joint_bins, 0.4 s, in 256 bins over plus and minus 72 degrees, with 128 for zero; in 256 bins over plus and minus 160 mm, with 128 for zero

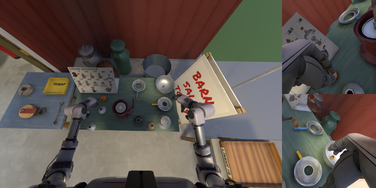R joints -11 19 126 32 -77 -17, 400 -280 285, 0 0 -100, 87 50 0, 96, tips 15 -12 123, 26 105 124, 5 106 125, -16 106 122, -40 102 103. L joints -8 30 98 45 -55 -26, 426 388 177, 0 0 -100, -91 42 0, 1, tips 15 -39 124, 21 -54 125, 5 -55 125, -11 -40 66, -27 -37 60. Torso joints 619. Base. Head 0 69. Camera 216 0 987, 36 0 -93, 0 -100 0

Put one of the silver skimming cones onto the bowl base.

128 128 128 128 128 128 255 128 128 128 128 128 128 128 128 128 128 128 128 128 128 128 132 120 105 126 143 120 85 128 140 128 129 116 128 128 115 128 128 128 128 128 128 128 128 128 128 128 128 128
